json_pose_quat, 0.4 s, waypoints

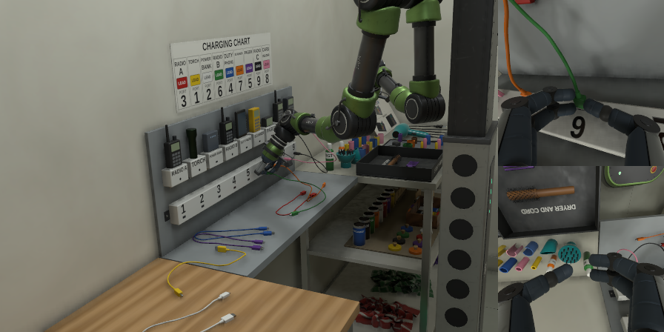R 336 -490 218, 23 1 -97, 0 100 1, 21, tips 0 -19 129, 12 19 131, -12 19 131. L 578 -51 97, 45 -32 -83, 29 94 -20, 9, tips 0 12 126, 12 -16 130, -12 -13 132. Base. Camera -281 1555 646, 48 -83 -27, -87 -49 -6
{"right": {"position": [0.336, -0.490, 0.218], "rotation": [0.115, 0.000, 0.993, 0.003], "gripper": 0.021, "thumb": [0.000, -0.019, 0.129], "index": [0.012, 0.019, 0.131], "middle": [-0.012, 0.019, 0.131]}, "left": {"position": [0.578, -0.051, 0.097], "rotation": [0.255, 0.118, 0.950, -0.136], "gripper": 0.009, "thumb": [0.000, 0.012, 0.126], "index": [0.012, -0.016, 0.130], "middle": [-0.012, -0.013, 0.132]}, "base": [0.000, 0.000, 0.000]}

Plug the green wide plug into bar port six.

{"right": {"position": [0.338, -0.490, 0.218], "rotation": [0.114, 0.000, 0.993, 0.003], "index": [0.012, 0.019, 0.130]}, "left": {"position": [0.576, -0.051, 0.097], "rotation": [0.256, 0.115, 0.950, -0.135], "gripper": 0.000, "thumb": [0.000, -0.003, 0.117], "index": [0.012, -0.001, 0.123], "middle": [-0.012, 0.003, 0.122]}}
